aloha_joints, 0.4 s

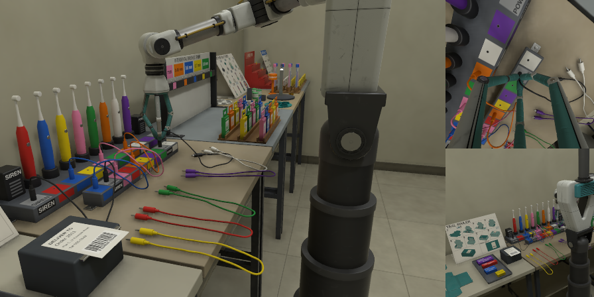R joints 79 57 -98 98 81 -73 -137, 571 -357 74, 0 0 -100, -100 1 0, 2, tips 0 -8 199, 5 3 199, -6 4 199. Torso joints 433. Base. Camera 45 644 391, 28 -91 -31, -96 -29 -1
[1.385, 1.000, -1.718, 1.710, 1.410, -1.281, -2.391, 0.01, 0.000, -0.008, 0.199, 0.005, 0.003, 0.199, -0.006, 0.004, 0.199, 0.433, 0.000, 0.000, 0.000]

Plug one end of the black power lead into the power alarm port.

[1.360, 0.989, -1.726, 1.687, 1.401, -1.256, -2.398, 0.00, 0.000, 0.002, 0.195, -0.007, -0.004, 0.194, 0.007, -0.004, 0.193, 0.432, 0.000, 0.000, 0.000]
